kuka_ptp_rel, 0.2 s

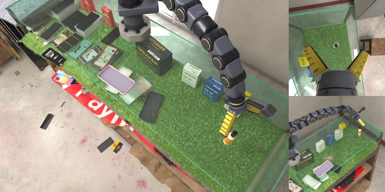R joints -24 26 -2 5 2 16 -2, 612 322 1216, 45 27 -85, 50 -87 -1, 88. Camera 830 63 1852, -47 -4 -88, 5 100 -8

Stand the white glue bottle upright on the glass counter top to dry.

END
